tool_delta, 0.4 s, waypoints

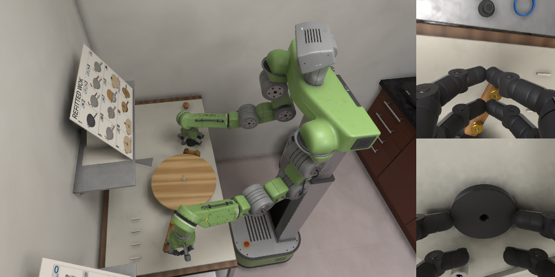R -59 1307 1045, 10 96 27, -94 0 35, 49, tips 18 -34 132, 18 31 131, -18 24 129, -18 -24 129. L -83 1122 370, -14 99 -4, -96 -15 -25, 0, tips 18 6 146, 18 -6 146, -18 -6 146, -18 7 146. Base. Camera 1327, 2 78 63, 100 -2 0

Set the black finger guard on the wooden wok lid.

R507498448499500496485t500508498i500492498m500498499r500502499 L499500500500500500500t500498498i500503498m500504499r500496498 B500500500
